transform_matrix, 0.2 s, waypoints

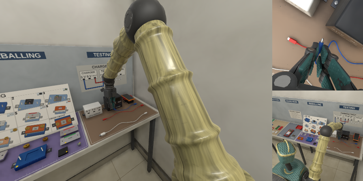R 802 -284 82, 0 0 -100, 26 -97 0, 8. Base. Camera 126 -53 475, 77 -53 -36, -57 -82 0
matrix: 0.965 0.261 0.002 0.802 0.261 -0.965 0.004 -0.284 0.003 -0.003 -1.000 0.082; gripper: 0.008
base: 0.000 0.000 0.000

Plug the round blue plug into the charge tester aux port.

matrix: 0.997 0.073 0.002 0.808 0.073 -0.997 -0.004 -0.300 0.001 0.004 -1.000 0.066; gripper: 0.000
